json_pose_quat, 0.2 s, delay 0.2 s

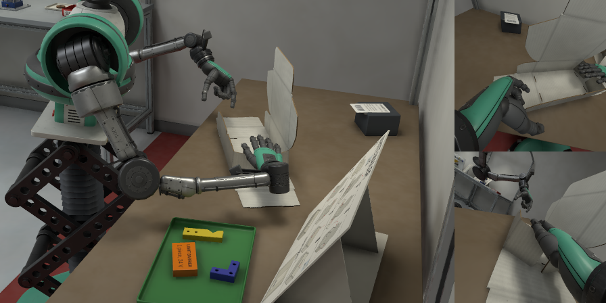R 462 -98 10, -14 58 -80, 5 81 58, 29, tips 53 104 74, 27 143 97, 5 153 102, -18 145 98, -40 123 85. L 372 212 102, -12 -71 -69, -96 -10 26, 54, tips 15 1 124, 15 -93 126, 6 -43 75, -10 -40 66, -21 -39 60. Base. Camera 294 -1463 748, 6 90 -44, 100 -5 4
{"right": {"position": [0.462, -0.098, 0.010], "rotation": [0.072, -0.002, -0.950, -0.304], "gripper": 0.029, "thumb": [0.053, 0.104, 0.074], "index": [0.027, 0.143, 0.097], "middle": [0.005, 0.153, 0.102], "ring": [-0.018, 0.145, 0.098], "little": [-0.040, 0.123, 0.085]}, "left": {"position": [0.372, 0.212, 0.102], "rotation": [0.342, 0.714, -0.579, 0.195], "gripper": 0.054, "thumb": [0.015, 0.001, 0.124], "index": [0.015, -0.093, 0.126], "middle": [0.006, -0.043, 0.075], "ring": [-0.010, -0.040, 0.066], "little": [-0.021, -0.039, 0.060]}, "base": [0.000, 0.000, 0.000]}

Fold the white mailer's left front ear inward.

{"right": {"position": [0.460, -0.096, -0.004], "rotation": [0.079, -0.003, -0.950, -0.303], "gripper": 0.032, "thumb": [0.054, 0.102, 0.078], "index": [0.027, 0.144, 0.096], "ring": [-0.017, 0.144, 0.098], "little": [-0.040, 0.122, 0.086]}, "left": {"position": [0.380, 0.204, 0.039], "rotation": [0.334, 0.708, -0.584, 0.216], "gripper": 0.030, "thumb": [0.016, -0.011, 0.125], "index": [0.015, -0.083, 0.126], "middle": [0.006, -0.044, 0.072], "ring": [-0.010, -0.040, 0.064], "little": [-0.021, -0.039, 0.059]}}
